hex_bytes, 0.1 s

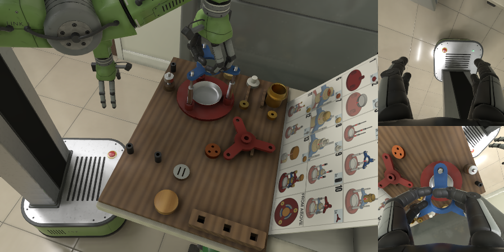R 75 503 562, -2 100 -3, -68 0 74, 0, tips 18 -22 132, 18 -6 123, -18 37 143, -18 -37 143. L -252 831 752, 0 100 0, 2 0 -100, 126, tips 18 74 147, 18 -74 147, -18 -74 147, -18 74 147. Base. Camera 1526, 5 81 58, 100 -6 0

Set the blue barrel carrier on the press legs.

7FD804870800800800FF2800800800800800800800800800800800800800800800800800800000800800800800800800800800800800800800800800800
